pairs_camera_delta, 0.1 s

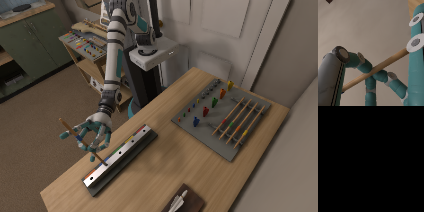R -248 157 565, -15 79 -59, 98 4 -20, 4, tips 0 -10 132, 96 -31 142, 6 8 132, -6 8 131, -99 -33 140. Base. Camera 718, -11 -64 -76

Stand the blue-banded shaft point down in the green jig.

position x=+1 y=+4 z=+4 rotation rx=+0.4 ry=-0.3 rz=+0.2 grip=-4 thumb thumb_x=+1 thumb_y=+16 thumb_z=-14 index index_x=+4 index_y=-1 index_z=-3 middle middle_x=-7 middle_y=-12 middle_z=-11 ring ring_x=+6 ring_y=-10 ring_z=-9 little little_x=+0 little_y=+0 little_z=+0 | base forward=+0 left=+0 turn_left=+0.0
